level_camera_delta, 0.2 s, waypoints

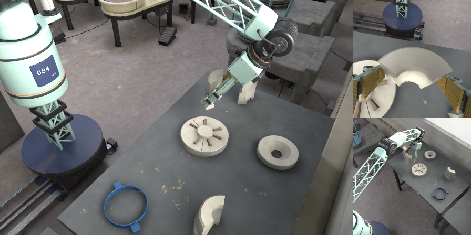R 143 687 831, -46 84 28, 52 1 85, 118. Camera 808, 0 70 71, 100 0 0

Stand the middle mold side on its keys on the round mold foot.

R497501487500530499490
